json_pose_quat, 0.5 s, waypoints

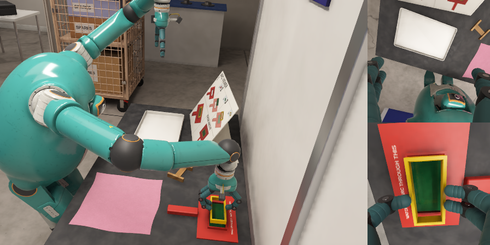R 575 -408 40, -1 0 -100, -97 24 1, 44, tips 0 -32 130, 12 28 131, -12 28 131. L 421 124 424, 0 0 -100, 0 -100 0, 126, tips 0 75 145, 12 -74 147, -12 -74 147. Base. Camera 304 -1091 773, 17 85 -50, 99 -16 6
{"right": {"position": [0.575, -0.408, 0.040], "rotation": [0.003, 0.616, -0.787, -0.003], "gripper": 0.044, "thumb": [0.000, -0.032, 0.130], "index": [0.012, 0.028, 0.131], "middle": [-0.012, 0.028, 0.131]}, "left": {"position": [0.421, 0.124, 0.424], "rotation": [0.001, 1.000, 0.001, 0.000], "gripper": 0.126, "thumb": [0.000, 0.075, 0.145], "index": [0.012, -0.074, 0.147], "middle": [-0.012, -0.074, 0.147]}, "base": [0.000, 0.000, 0.000]}

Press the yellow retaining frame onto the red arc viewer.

{"right": {"position": [0.575, -0.407, 0.021], "rotation": [0.005, 0.616, -0.787, -0.010], "gripper": 0.029, "thumb": [0.000, -0.024, 0.127], "index": [0.012, 0.021, 0.129], "middle": [-0.012, 0.021, 0.129]}, "left": {"position": [0.422, 0.124, 0.423]}}
